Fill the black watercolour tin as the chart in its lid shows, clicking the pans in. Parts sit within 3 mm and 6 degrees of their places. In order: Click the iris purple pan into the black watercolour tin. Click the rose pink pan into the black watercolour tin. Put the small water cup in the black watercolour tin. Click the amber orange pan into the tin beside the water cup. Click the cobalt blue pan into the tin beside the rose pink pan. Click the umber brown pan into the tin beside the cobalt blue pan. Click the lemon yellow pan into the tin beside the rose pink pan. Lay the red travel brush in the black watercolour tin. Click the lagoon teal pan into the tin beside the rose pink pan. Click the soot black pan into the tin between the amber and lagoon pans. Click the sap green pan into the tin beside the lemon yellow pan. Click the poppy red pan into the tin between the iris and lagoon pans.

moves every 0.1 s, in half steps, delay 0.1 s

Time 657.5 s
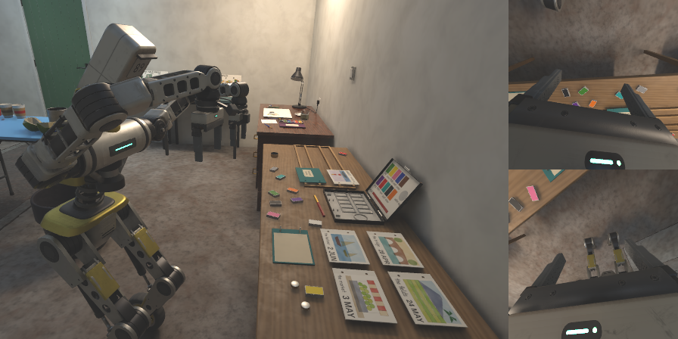C522 R470573460500600500469500405110e423530408 L487593560500600500531500595110e428548600

hold
B500500504
B500500514
B499500527
L499500502 B499500541
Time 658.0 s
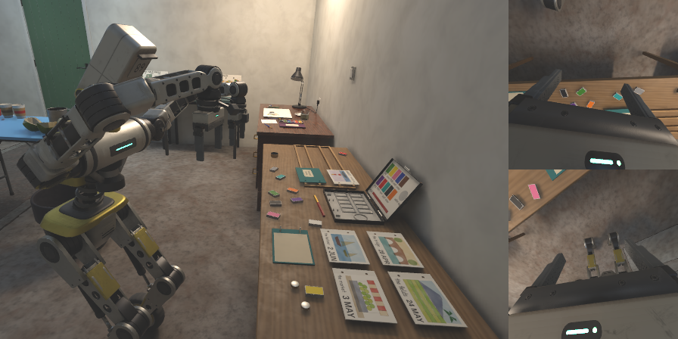C522 R471573464500600500473500404110e426530410 L484593564500600500527500596110e423548603

B499500552
R501500503 L499500502 B499500561
L499500502 B499500568
R499500502 B499500572
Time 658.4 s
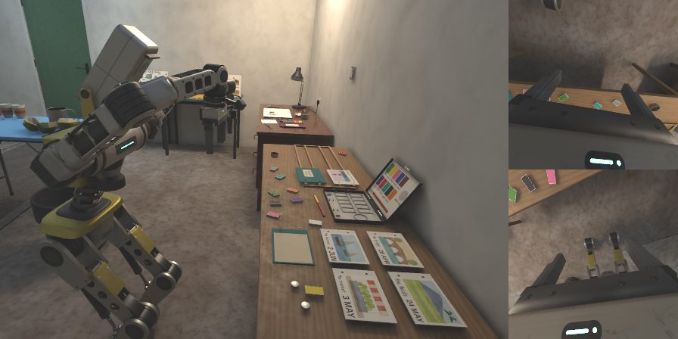C522 R473573483500600500491500400110e438530421 L467593583500600500509500600110e401548610

B498500573
B498500572
B498500568
B499500561
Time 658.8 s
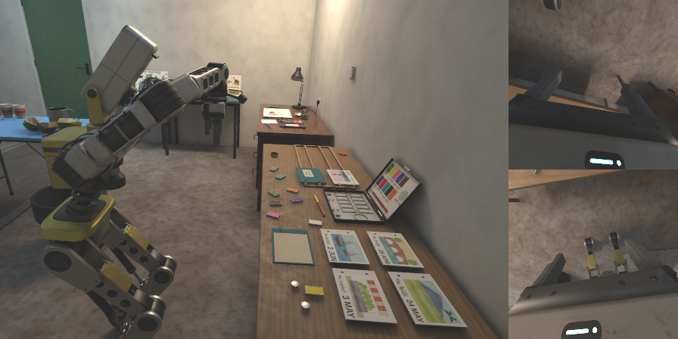C522 R471573505500600500513500401110e450530437 L443593602500600500488500599110e372548613

B499500552
B499500541
B500500529
R501500498 L501500498 B500500515
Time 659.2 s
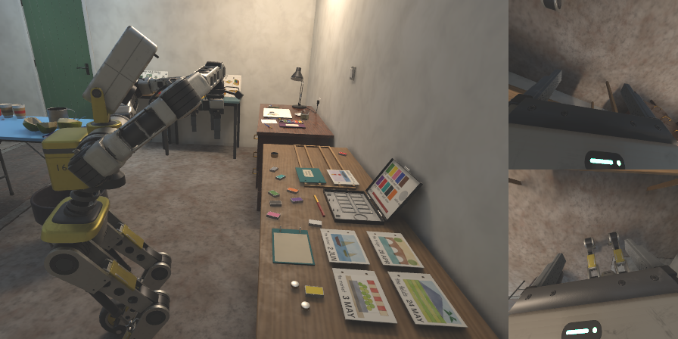C522 R468573517500600500525500403110e455530446 L428593610500600499475500597110e358549612

L504500497 B503500507
B512500509
B525500520
L503504504 B537501531
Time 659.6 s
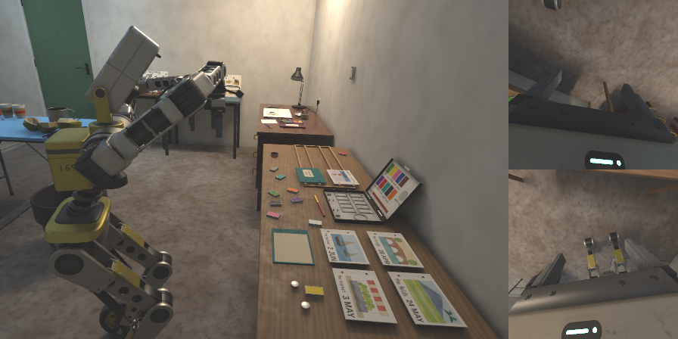C522 R470572521500600500528500404110e459530450 L427592612500600500472500596110e355548612

B547502540
L499500502 B555502546
B561502550
B562503552
